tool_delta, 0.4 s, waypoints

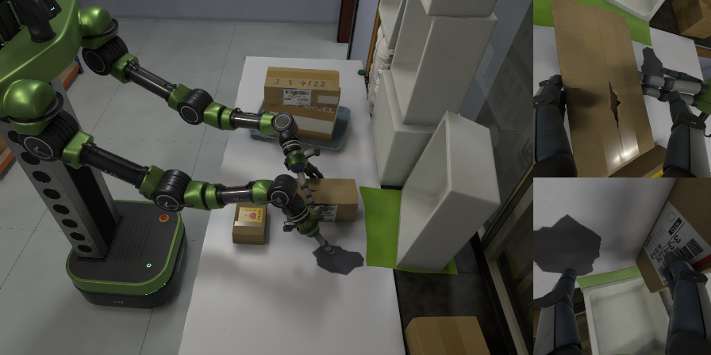R 178 1031 746, 57 76 32, -18 -27 95, 124, tips 0 -75 146, 12 66 150, -12 66 149. L 150 985 866, 52 71 -47, -29 -37 -88, 126, tips 0 75 145, 12 -82 143, -12 -83 143. Camera 1845, -1 73 69, 100 1 0

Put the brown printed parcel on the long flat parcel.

R477534485500500500502i500521490m500521491 L521501466497499500497i500525509m500525509
